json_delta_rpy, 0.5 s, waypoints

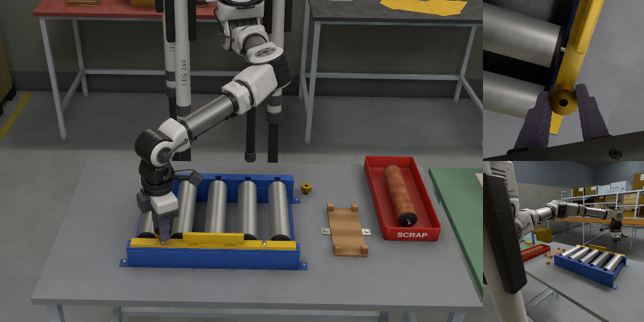R 786 -324 103, 0 0 -100, 97 24 0, 27. Base. Camera 1815 -417 989, -80 22 -56, 25 97 1

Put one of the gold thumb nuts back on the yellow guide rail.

{"arm": {"position": {"x": 0.5, "y": -0.4, "z": -4.4}, "rotation": {"roll": 0.3, "pitch": 0.2, "yaw": -37.6}, "grip": 0.00}}
